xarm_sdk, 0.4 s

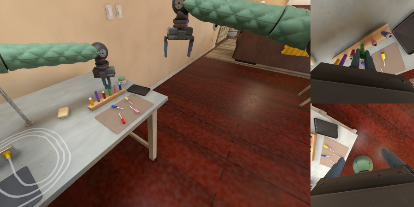R 815 -172 285, 0 0 -100, 0 -100 0, 110. L 849 229 89, 0 0 -100, 4 -100 0, 14. Camera 150 -6 495, 78 -6 -62, -8 -100 0
right.set_servo_cartesian([815.2, -172.4, 284.8, 179.9, 0.1, 0.0])
right.set_gripper_position(850)
left.set_servo_cartesian([849.0, 228.8, 89.0, -180.0, -0.1, 2.3])
left.set_gripper_position(111)

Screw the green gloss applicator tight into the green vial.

right.set_servo_cartesian([815.3, -172.5, 284.6, 179.9, 0.1, 0.0])
left.set_servo_cartesian([850.0, 228.5, 88.2, -179.8, -0.3, -46.8])
left.set_gripper_position(67)
